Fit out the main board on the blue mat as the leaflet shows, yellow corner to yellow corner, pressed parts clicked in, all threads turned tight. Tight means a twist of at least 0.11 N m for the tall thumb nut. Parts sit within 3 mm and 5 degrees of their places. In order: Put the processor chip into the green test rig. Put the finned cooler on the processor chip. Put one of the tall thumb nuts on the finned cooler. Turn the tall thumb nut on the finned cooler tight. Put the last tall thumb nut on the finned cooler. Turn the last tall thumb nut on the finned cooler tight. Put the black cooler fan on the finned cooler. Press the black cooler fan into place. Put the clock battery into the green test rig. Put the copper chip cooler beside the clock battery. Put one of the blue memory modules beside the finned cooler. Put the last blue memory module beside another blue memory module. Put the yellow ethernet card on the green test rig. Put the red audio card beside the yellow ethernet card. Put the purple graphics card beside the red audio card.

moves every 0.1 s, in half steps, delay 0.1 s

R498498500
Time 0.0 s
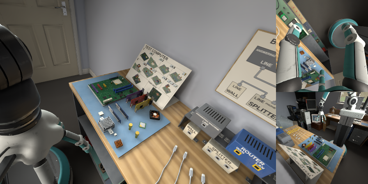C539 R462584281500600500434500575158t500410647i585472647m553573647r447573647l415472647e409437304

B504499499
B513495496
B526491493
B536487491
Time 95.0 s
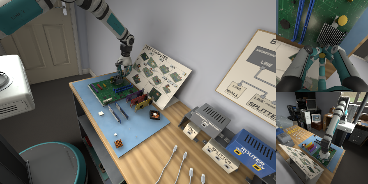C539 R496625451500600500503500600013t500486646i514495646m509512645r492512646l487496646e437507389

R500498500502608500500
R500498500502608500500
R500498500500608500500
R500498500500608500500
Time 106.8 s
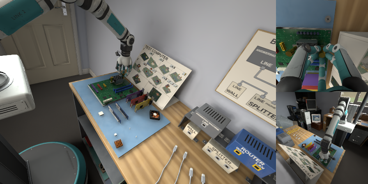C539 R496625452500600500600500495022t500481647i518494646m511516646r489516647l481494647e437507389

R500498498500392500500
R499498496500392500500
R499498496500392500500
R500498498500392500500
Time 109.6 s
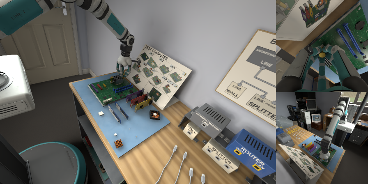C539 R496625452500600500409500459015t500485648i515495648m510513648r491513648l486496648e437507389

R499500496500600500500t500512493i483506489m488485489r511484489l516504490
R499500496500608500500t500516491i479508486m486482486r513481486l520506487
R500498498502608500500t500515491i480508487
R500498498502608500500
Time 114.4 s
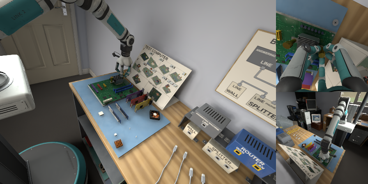C539 R496625452500600499594500534023t500481647i519494647m512516647r488516647l481494646e437507390

R500498498500392500500
R500496498500392500500
R500498498500394500500
R500498498500394500500
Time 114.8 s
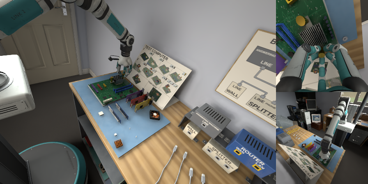C539 R496625452501600500550500587023t500481646i519494647m512516647r488516647l481494646e437507389

R500498498500392500500
R500498498500392500500
R499498496500392500500
R501498496500392500500
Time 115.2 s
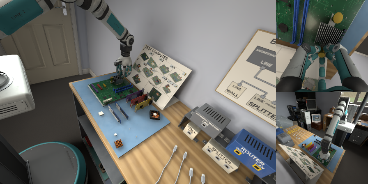C539 R496625452500600500473500596023t500481646i519494647m512516647r488516647l481494646e437507389

R502496498500392500500
R500496498500394500500
R500498498500394500500
R500498498500392500500
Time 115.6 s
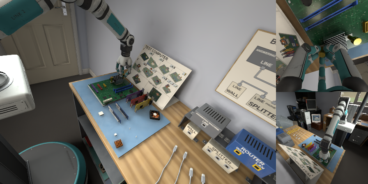C539 R496625452500600500413500549023t500481646i519494647m512516647r488516647l481494646e437507389

R500498498500392500500
R499498496500392500500
R499498496500392500500
R499498496500394500500
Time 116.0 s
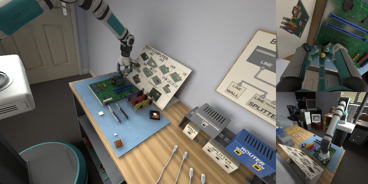C539 R496625452500600500404500472023t500481646i519494647m512516647r488516647l481494646e437507389

R500498498500420500500
R500498498502462500500
hold
hold
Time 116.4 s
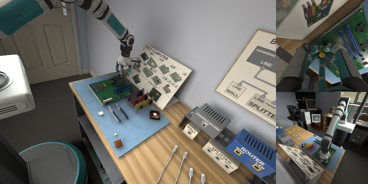C539 R496625452500600501420500440023t500481646i519494647m512516647r488516647l481494646e437506389

hold
R500498498500502500500t500504500i496501500m497496500r502497500l503501501
R500498498498506500500t500505500i495501500r503496500l504501501
R499498496498510502500t500505500i495501500m497495500r503495500l504501500
R499498496500520502500t500505500i495502500m496495500r503495500l506502500
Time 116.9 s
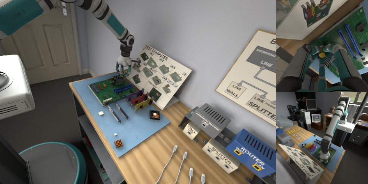C539 R496625452500600500419500442017t500484647i516495647m510514647r490514647l483495647e437507389

R499498496500554500500t500500499i499500499m499499499r501499499l506502499
R500500498500588500500t500500499l503501500
R500500498500604500500t500507496i491503495m494492494r506492495l507502495
R499498496500608500500t500512494i484506491m489486490r509486491l513504491
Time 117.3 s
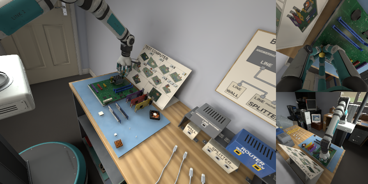C539 R496625452499600500401499484016t500484647i516494647m510513647r491513647l486496648e438507389

R499498496500608500500t500516492i478508487m485481486r512482487l519506487
R500498498500608500500m486482487
R500496498500608500500i481507488r513483488
R500498498500608500500
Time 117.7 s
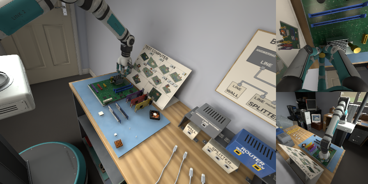C539 R496625452500600500426500567012t500486647i514495647m509511647r491511647l487496646e438507389

R500498498500608500500
R500498498500610500500
R500498498500610500500
R500498498500608500500
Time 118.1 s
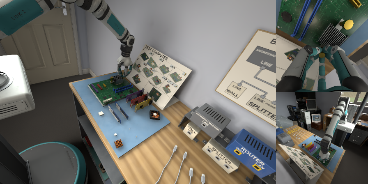C539 R496625452500600500497500600012t500486647i514495647m509511647r491511647l487496646e437507389

R500498498500608500500
R500498498500608500500
R500498498500608500500
R500498498500608500500
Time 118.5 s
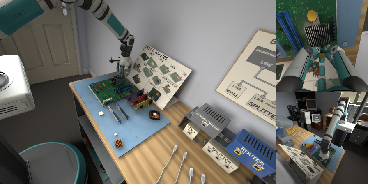C539 R496626452500600500562500579012t500486647i514495647m509511647r491511647l487496646e437507389

R500498498500608500500
R500496498500608500500
R500496498500608500500
R500498498500608500500
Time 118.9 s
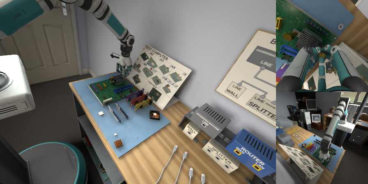C539 R496626452500600499599500511012t500486647i514495647m509511647r491511647l487496646e437507389

R500498498500608500500
R500496498500610500500
R500496498500610498500m487483487r513484487l519505487
R500496498500608498500
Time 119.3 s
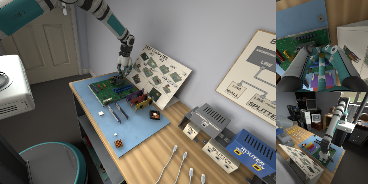C539 R496626452500600499577500436012t500486647i514495647m509511647r491511647l487496646e437507390

R500496498502608500500
R500496498502608500500
R500496498500608500500
R500496498500608500500
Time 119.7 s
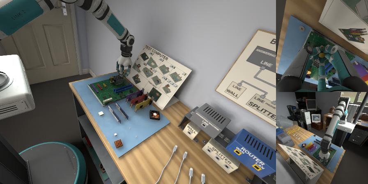C539 R496626452500600500508500400012t500486647i514495647m509511647r492511647l487496646e437507389

R500496498500608500500
R500496498500580500500
R500496498500538500500
hold
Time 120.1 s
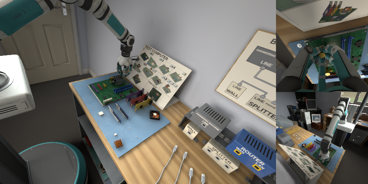C539 R496626452500600499445499417012t500486647i514495647m509511647r492511647l487496646e438507389

hold
Ri482506489m487484488r513485488l518505488
R500496498502498500500t500507496i491503495m494492495r506492495l509502495
R500496498502494500500t500499500i499500500m500499500r500499500l500500501
R500496498500486500500i501500500m500501500r499500500l499500500
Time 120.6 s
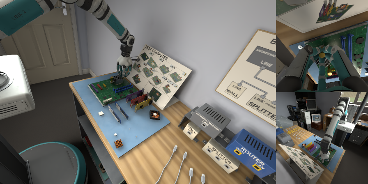C539 R496625452500600500445500416013t500485647i514495647m509512647r491512647l487495647e437507389

R500498498500472500500r500501500
R500498498500440500500t500500499i500500499m500500499r500501499l500500499
R499498496500410500500t500498500i501499499m501500499r500501499l499500499
R499498496500394500500t500496500i503498499m503502499r498503499l496499499
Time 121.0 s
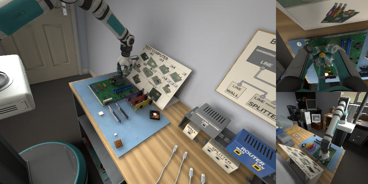C539 R496625452500600500475500403017t500484647i516495647m509514648r490513647l485495647e437507389

R500498498500392500500t500496500m503502499
R500498498500392500500t500498500i502499500l497499500
R500498498500392502500
R501498496500392502500m500501500
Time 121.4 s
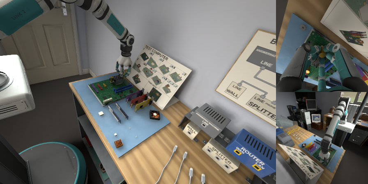C539 R496625452500600499552499415023t500480647i519494646m512516647r488516647l482494646e437507390

R501498496500392500500m499500500
R499498496500392500500
R498498498500392500500
R500498498500392500500r501500500
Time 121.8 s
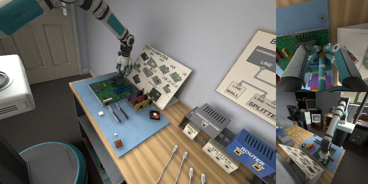C539 R496625452500600499599500487023t500480647i519494646m511516647r488516647l482494646e437507389

R500498498500392500500
R500498498500392500500
R500498498500392500500
R500498498500392502500
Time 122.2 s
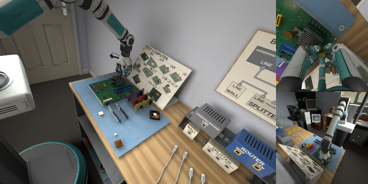C539 R496625452501600500579500562023t500480647i519494646m511516647r489516647l482494646e437507389

R501498496500392502500
R501498496500392500500
R500498498500392500500
R498498498500390500500
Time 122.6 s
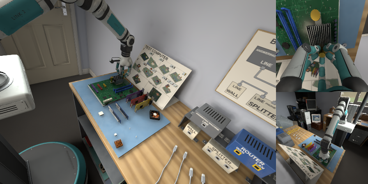C539 R496625452500600500520500598023t500480647i519494646m511516647r489516647l482494646e437507389

R500498498500390500500
R500498498502392500500
R500498498502392500500
R499496496500392500500
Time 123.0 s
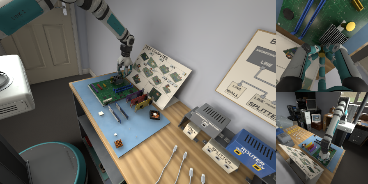C539 R496626452500600501444500583023t500480647i519494646m511516647r489516647l482494646e437507389

R499496496500392500500
R500498498500392500500
R500498498500392500500
R500498498500392500500
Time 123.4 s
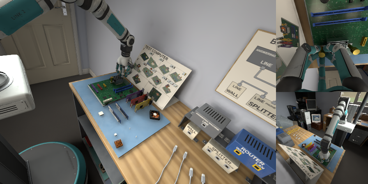C539 R496625452500600500400500507023t500480647i519494646m511516647r489516647l482494646e437507389

R499498496500392500500
R499498496500412500500
R500498498500454500500
hold
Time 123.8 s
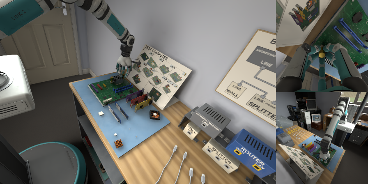C539 R496625452500600500413499451023t500480647i519494646m511516647r489516647l482494646e437507389

hold
R499498496502500500500
hold
hold
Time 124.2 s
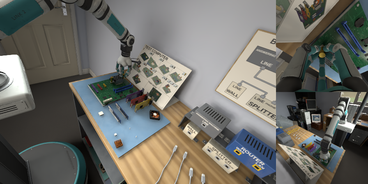C539 R496625452500600500414500449023t500480647i519494646m511516647r489516647l482494646e437507389

R502498498500502500500t500504500i497501500m498497500r502497500l502501501
R502498498500506500500t500506500i496502500m497496500r503496500l504501501
R500498498500510500500i496502500m497496500r503496500
R500498498500520500500t500506500i495502500m497496500r503495500l506502500
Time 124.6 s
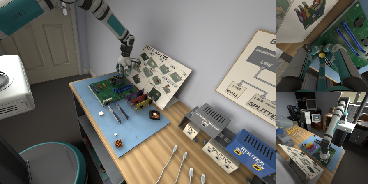C539 R496626452500600500412500452017t500484647i516495647m510514647r490514647l483494647e438507389

R500498498500552500500t500501499i495501500m500499499r500499499l506502499
R500500498500582500500i500500499l504502499
R499500496500578500500t500507496i493502496m494493495r505492495l508502495
R499500496500554500500t500513494i486505491m489487491r510486491l514504491
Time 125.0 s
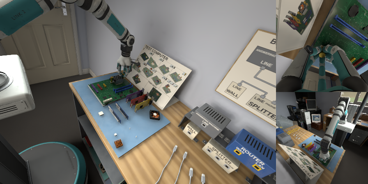C539 R496625452500600500400500492016t500484647i515495647m511513647r491513647l486496648e438507389

R499498496500540500500t500517491i480507487m485482487r513482487l520505486
R500498498500536500500
R500498498500534500500
R500496498500534500500t500515491m486484488
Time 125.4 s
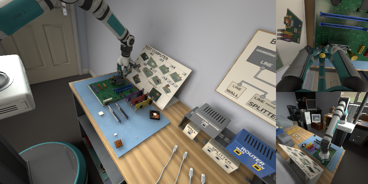C539 R496626452500600500403500523013t500486647i514495646m510511647r492512646l487496646e438507389

R500498498500546500500l519504488
R500498498500572500500
R500496498502586500500
R500498498502570500500
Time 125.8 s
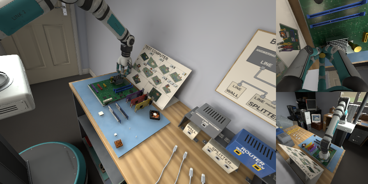C539 R496626452500600500421500561013t500486647i514495646m510511647r492512646l487496646e438507389

R500498498500548500500
R500496498500538500500i482507488m485484487r513484488
R500496498500536500500
R500498498500534500500
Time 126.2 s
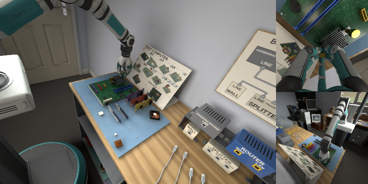C539 R496626452500600500448500586013t500486647i514495646m509511647r492512646l487496646e438507389

R500498498500534500500
R500496498500534500500
R500496498500534500500
R500498498500534500500
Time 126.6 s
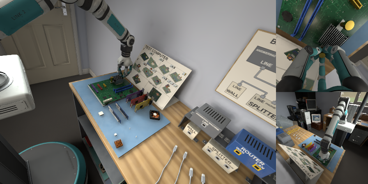C539 R496626452500600500472500596012t500486647i514495646m509511647r492512646l487496646e438507389

R500496498500536500500
R500496498500536500500m485485487r514485488l520503488
R500498498500534500500
R500496498502540500500
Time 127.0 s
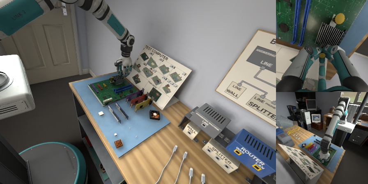C539 R496626452500600500498500600012t500486647i514495646m509512647r492512647l487496647e438507389

R500496498502566498500
R500498498500590500500
R500496500500604500500
R500496500500606500500
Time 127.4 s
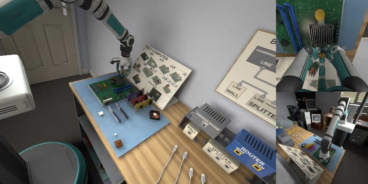C539 R496626451500600500548500588012t500486647i514495646m509511647r492512647l487496647e437507389

R500496500500584500500
R500496500500556500500
R500496498500540500500
R500496498502536500500
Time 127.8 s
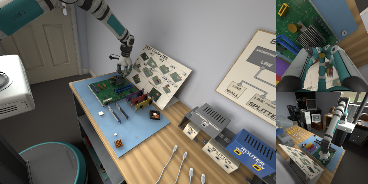C539 R496626452500600499587500549012t500486647i514495646m509511647r492512647l487496647e437507390

R502496498502536500500i482509488m484486487l520502487
R502496498500536500500
R502496500500540500500
R500496500500552500500
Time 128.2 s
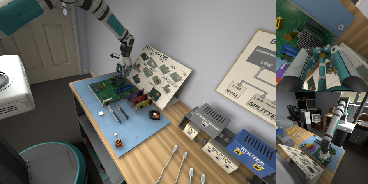C539 R496626452500600499597500524012t500486647i514495646m509511647r492512647l487496647e438507390

R500496498500554500500
R502496498500540500500
R502496498502526500500
R502496498502522500500
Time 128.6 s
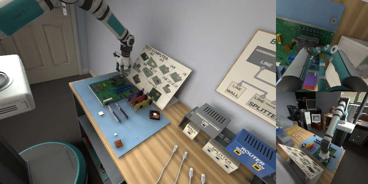C539 R496626452500600499600500492012t500486647i513495646m510511647r493512647l487496647e438507389

R502496498500522500500m482487487l521500487
R502496500500522500500
R502496500500522500500i483511488r512485489
R502496498500522498500
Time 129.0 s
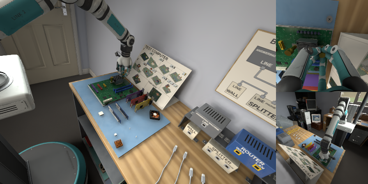C539 R496626452499600500597500476012t500486647i513494646m510511647r493512646l487496647e438507390

R502496498500522498500
R502496498502520500500i483512487m481488487r511484489l521499487
R502496498502522500500
R502496498500522500500
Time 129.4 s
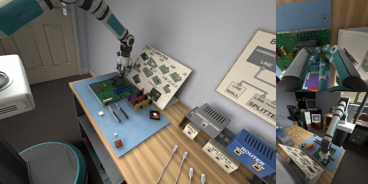C539 R496626452500600500592500462012t500486647i513494646m510511647r493513647l487496647e437507389

R502496500500522500500t501515491m480488487l522498487
R500498498500500500500
hold
Rt501515491i483513487r510483488l522497487
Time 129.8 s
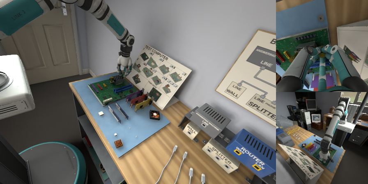C539 R496626452500600499590500456013t500486647i513495646m510511647r493513647l487496647e437507390

hold
hold
Rt501514492i483511488m482487487r510484489l521500488
Rt500507496i492506495m491494495r505492495l510501495
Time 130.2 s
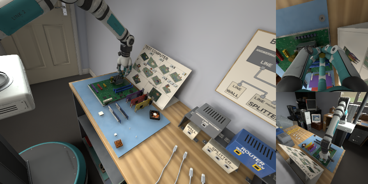C539 R496626452500600499590500456013t500486647i513495646m510511647r493513647l488492646e437507390

Rt500499500i500499500m500499500r501500500l498503500
Ri501500500m500501500r500501500
Rt500499500i501500500m500501500l498503500
Ri501500499m500501499r500500499
Rt500499499i502500499m500501499r499501499l498502499
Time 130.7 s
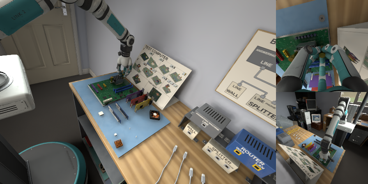C539 R496626452500600499590500456017t500484647i515494646m511513647r492514647l485494647e437507390

Rt500495499i505499499m502504499r497503499l495500499
Rt500494499i505500500m502505499r496503499l495499499
Rt500496500m501503500r497502500l496499500
Rt500499500i501500501m500501500l499499500
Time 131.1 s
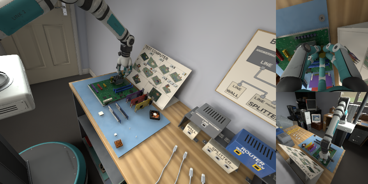C539 R496626452500600499590500456025t500479646i520493646m513517647r488517647l481494646e437507390

Rm499500501r500500501l500500501
Rr500499500
Rr500499500
hold
R499492496
R499480496
R500472498
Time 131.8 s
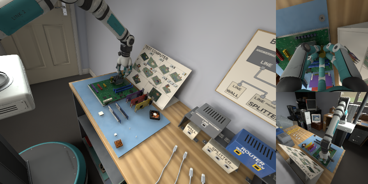C539 R496625451500600499590500456025t500479646i519493646m512517647r488516647l481494647e437506389

R500468498
R500476498
hold
hold
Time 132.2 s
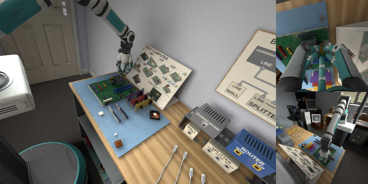C539 R496620452500600499590500456025t500479646i519493646m512517647r488516647l481494647e436504388

hold
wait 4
Rt500495499i497501500m502503500r498503500l497499500
Ri492503496
Rt500495499l492497503
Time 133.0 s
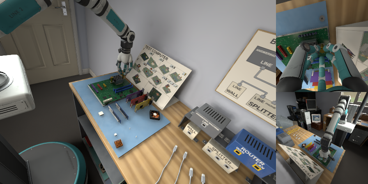C539 R496620452500600499590500456029t500476646i517494646m513518647r487518646l479493647e436504388

Rt500493500i493503496m502503500r498503500l492497503
Rt500492501i493503496m502503500r498503500l492497503
Rt500492501i493502496l492497503
Rt500491500i493502495m502503499r498503499l492497502
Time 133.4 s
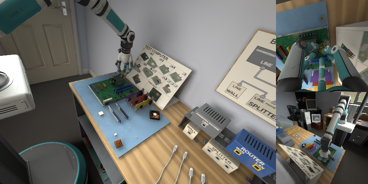C539 R496620452500600499590500456040t500468646i508498641m515521647r485521646l470490650e436504388

Rt500491500i493502495m502503499r498503499l492497502
Rt500491501i493502495l491497502
Rt500491501i493502495m502503500r497504500l491497502
Ri494502494m503504500r497504500l491497501
